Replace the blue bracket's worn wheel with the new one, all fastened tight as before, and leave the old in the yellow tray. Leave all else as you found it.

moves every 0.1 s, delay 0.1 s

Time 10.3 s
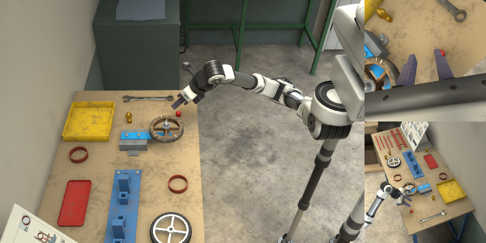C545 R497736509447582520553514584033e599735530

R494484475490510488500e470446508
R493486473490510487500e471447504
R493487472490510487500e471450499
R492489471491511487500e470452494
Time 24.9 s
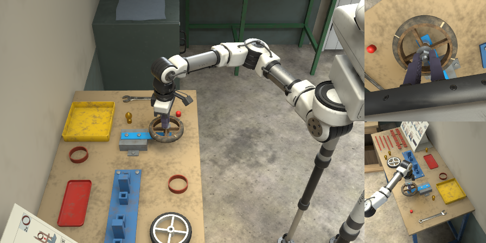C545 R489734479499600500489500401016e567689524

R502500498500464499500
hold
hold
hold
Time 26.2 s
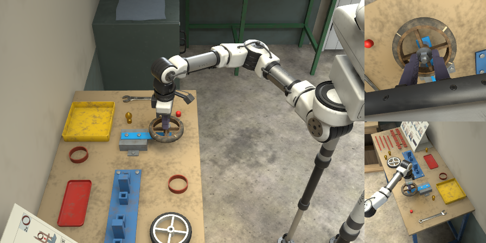C545 R489734479500600500482500402026e566690524

R500500500500558500500
R500500500500557500500
R500500500500557500500
R500500500500558500500e501496500
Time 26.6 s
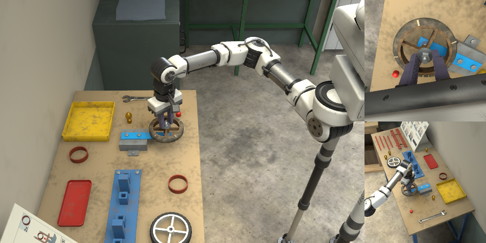C545 R489734479500600500416500445026e567688524

R500500500500558500500
R500500500500558501500
R500500500500558501500
R500499500500558500500
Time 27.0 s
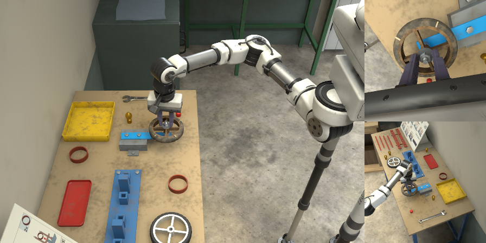C545 R489734479500600500403500523026e567685524

R500500500500557500500
R500500500500557500500
R500500500500557500500e502494500
R500499500500558500500
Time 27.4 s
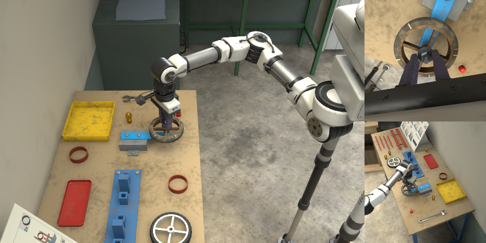C545 R489734479500600500449500586026e568682524

R500500500500558500500
R500500500500558500500
R500500500500558500500
R500500500500557500500
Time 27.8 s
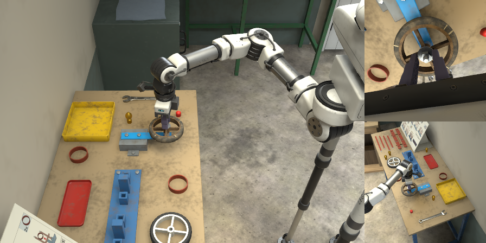C545 R489734479500600500527500596026e568679523

R500500500500557500500e501492498
R500500500500558500500
R500500500500558500500
R500499500501558500500
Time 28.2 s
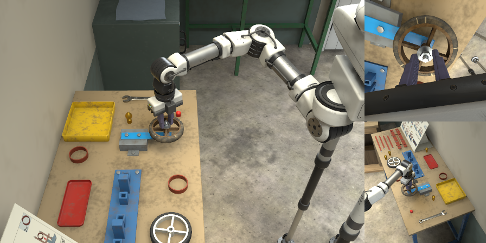C545 R489734479500600500588500547026e569675523

R500500499500557500500
R500500500500545500500
R500500500500524500500
hold
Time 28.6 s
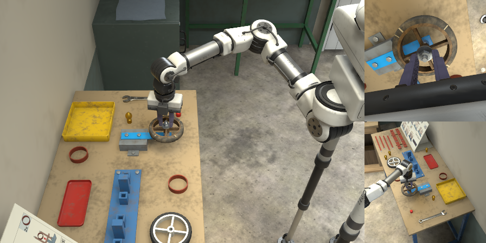C545 R489734479500600500598500480026e569670521

hold
R500500500500500500474
hold
hold
hold
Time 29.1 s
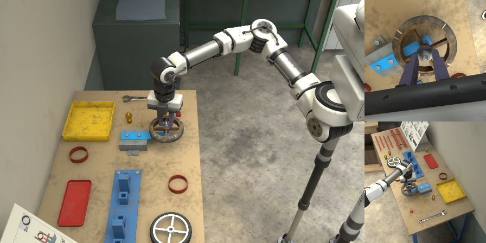C545 R489734479500600500598500478024e569669521

hold
hold
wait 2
R500500500500478500500
R501500500500455500500e499514505
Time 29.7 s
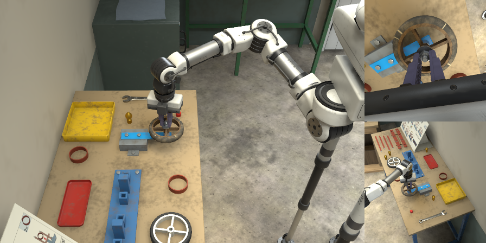C545 R489734479500600500598500479016e569669521

R500500500500443500500
R500500500500443500500
R500500500500443500500
R499500500500442500500
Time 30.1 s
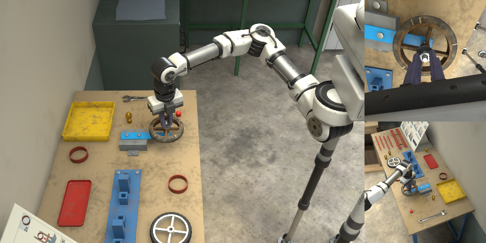C545 R490734479500600500584500554016e569674522

R499500500500442500500
R499500500500442500500
R499500499500442500500
R498500499500442500500
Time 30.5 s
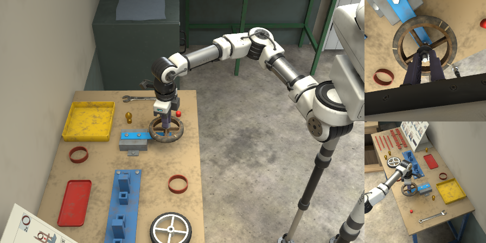C545 R490734479500600500519500598016e569678523

R498500499500443500500
R498500498500443500500
R498500498500442500500
R499500498500442500500
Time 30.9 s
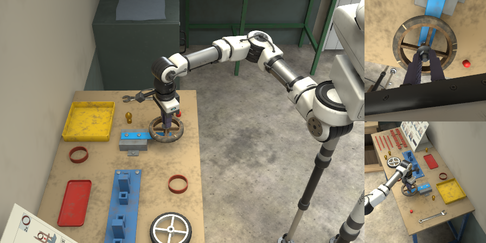C545 R490733480500600501443500582016e568682524

R499500497499442500500
R499500497500442499500
R499500497500442499500
R500500497499442499500e497511500
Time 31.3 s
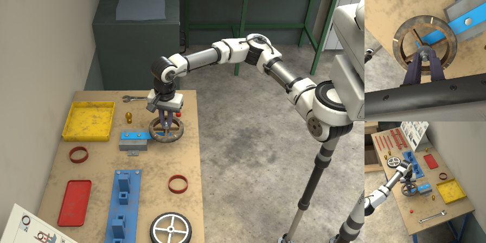C545 R489733480500600501401500516016e567684524

R500500496499442500500
R500500496499442499500
R501500496499442499500
R501500497499442499500
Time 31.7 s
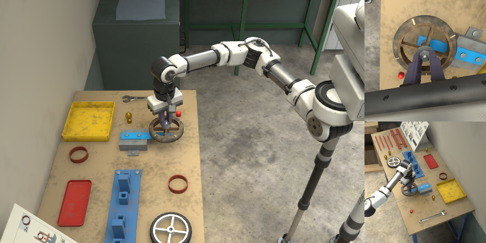C545 R489733480500600501420500440016e567688524

R501500497500442499500
R502500497500442499500
R502500497500442499500
R502500498500446499500
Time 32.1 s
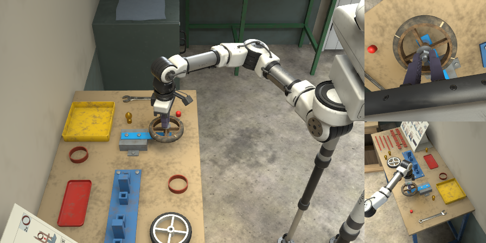C545 R489733479499600500488500401016e566690524

R502500498500464499500
hold
hold
R502500499500500499500
